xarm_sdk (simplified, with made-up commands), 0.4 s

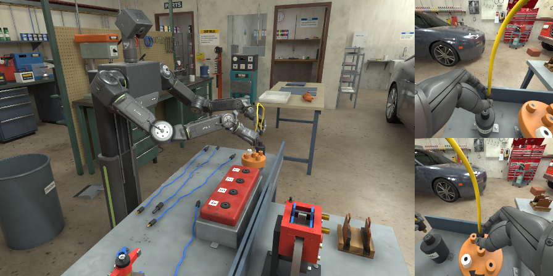R 637 131 184, 9 63 -77, 99 -14 0, 5, tips 13 27 104, 13 50 105, 5 38 53, -9 36 47, -18 35 43. L 638 295 186, 27 -59 -76, -91 -41 0, 5, tips 14 -26 104, 15 -50 106, 5 -38 53, -8 -36 47, -18 -35 43. Base. Camera 894 -1053 647, -37 86 -35, 92 39 -2
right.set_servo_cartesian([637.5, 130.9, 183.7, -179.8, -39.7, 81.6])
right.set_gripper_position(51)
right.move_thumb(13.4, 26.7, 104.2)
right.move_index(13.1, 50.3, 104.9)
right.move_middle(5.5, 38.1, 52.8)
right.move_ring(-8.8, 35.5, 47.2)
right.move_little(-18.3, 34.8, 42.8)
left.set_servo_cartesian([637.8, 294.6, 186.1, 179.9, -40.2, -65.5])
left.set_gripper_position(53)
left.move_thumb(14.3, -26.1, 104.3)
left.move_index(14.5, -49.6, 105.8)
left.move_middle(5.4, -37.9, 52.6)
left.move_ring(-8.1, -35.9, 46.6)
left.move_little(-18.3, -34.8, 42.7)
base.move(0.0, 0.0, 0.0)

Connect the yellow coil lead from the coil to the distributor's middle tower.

right.set_servo_cartesian([637.8, 129.7, 172.1, -180.9, -38.3, 82.3])
right.set_gripper_position(0)
right.move_thumb(15.3, 45.6, 97.2)
right.move_index(16.0, 33.3, 97.6)
right.move_middle(5.4, 37.5, 53.4)
right.move_ring(-8.5, 35.4, 47.0)
right.move_little(-18.0, 34.8, 42.8)
left.set_servo_cartesian([636.4, 298.9, 175.4, 181.9, -37.5, -66.7])
left.set_gripper_position(0)
left.move_thumb(16.7, -44.8, 97.4)
left.move_index(16.5, -30.9, 98.2)
left.move_middle(5.4, -37.9, 52.5)
left.move_ring(-8.2, -36.0, 46.3)
left.move_little(-18.1, -34.8, 42.8)
